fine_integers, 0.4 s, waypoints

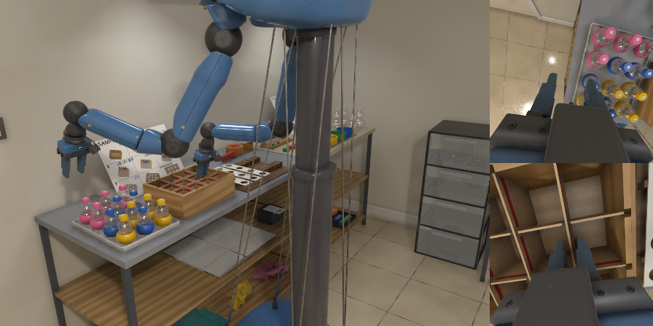R 491 -73 102, 26 0 -96, 0 -100 0, 20. L 523 514 288, 34 0 -94, 0 -100 1, 44. Base. Camera -754 1197 740, 58 -75 -32, -79 -61 -3
49133,-7341,10206,-31121,21,-4195,1972,52345,51371,28791,30888,55,5465,4443,0,0,0

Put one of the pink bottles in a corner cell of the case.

49420,-11294,16111,-31203,220,-4093,5972,55397,45078,25736,30891,65,5473,4443,20,12,2
